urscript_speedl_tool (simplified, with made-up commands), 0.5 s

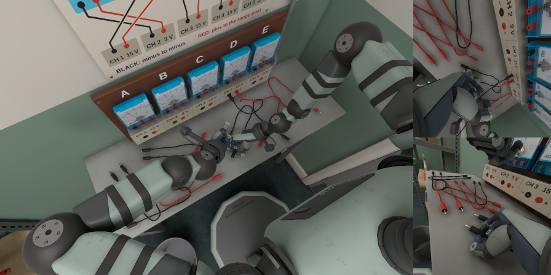R 97 764 246, -25 82 -52, -90 -1 43, 5, tips 15 27 90, 15 52 91, 6 36 62, -8 34 55. L 61 595 280, 53 6 84, 7 -100 2, 11, tips 14 -23 90, 15 -56 91, 5 -36 63, -9 -34 55. Base. Camera 762, -1 93 38, 100 1 0

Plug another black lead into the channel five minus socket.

right: speedl(in_tool([0.000, 0.000, 0.000, 0.00, 0.00, 0.00]), a=5)
right: rq_move(252)
right: set_thumb([0.000, 0.002, -0.003])
right: set_index([0.001, -0.011, -0.002])
right: set_middle([0.000, 0.000, -0.002])
right: set_ring([0.000, 0.000, -0.002])
left: speedl(in_tool([0.000, 0.000, 0.000, 0.00, 0.00, 0.00]), a=5)
left: rq_move(220)
left: set_thumb([0.000, 0.000, 0.000])
left: set_index([0.000, 0.000, 0.000])
left: set_middle([0.000, 0.000, 0.000])
left: set_ring([0.000, 0.000, 0.000])
set_base([0.000, 0.000, 0.000])
